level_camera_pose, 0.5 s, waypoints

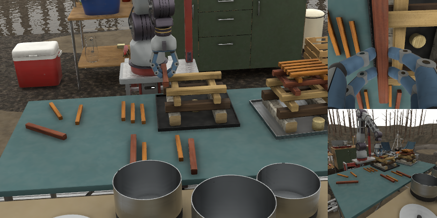R -24 650 1635, -1 100 0, 100 1 4, 15, tips 18 -16 146, 18 15 146, -18 15 146, -18 -15 146. Base. Camera 820, -2 44 90, 100 4 0
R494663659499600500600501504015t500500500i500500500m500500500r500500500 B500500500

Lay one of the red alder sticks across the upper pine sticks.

R507662659500600500600500504000t500511495i500483493m500484493r500516494
